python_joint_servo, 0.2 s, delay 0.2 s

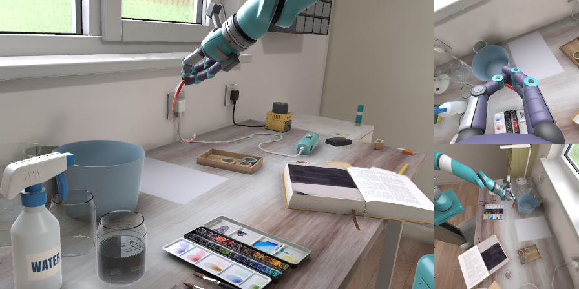R joints 46 31 86 30 15 60, 505 -412 1036, 64 -47 -61, -69 -70 -19, 0, tips 0 -2 121, 10 0 124, -10 2 124. Torso joints 516. Camera 441 393 1132, 0 -96 -27, -100 -2 7
arm.servo_j([0.796, 0.541, 1.502, 0.531, 0.270, 1.052])
arm.gripper.move(0.000)
arm.move_thumb(0.000, -0.002, 0.121)
arm.move_index(0.010, 0.000, 0.124)
arm.move_middle(-0.010, 0.002, 0.124)
torso.move(0.516)

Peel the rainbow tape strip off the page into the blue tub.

arm.servo_j([0.751, 0.596, 1.324, 0.298, 0.315, 1.198])
arm.move_thumb(0.000, 0.008, 0.116)
arm.move_index(0.010, -0.010, 0.119)
arm.move_middle(-0.010, -0.009, 0.119)
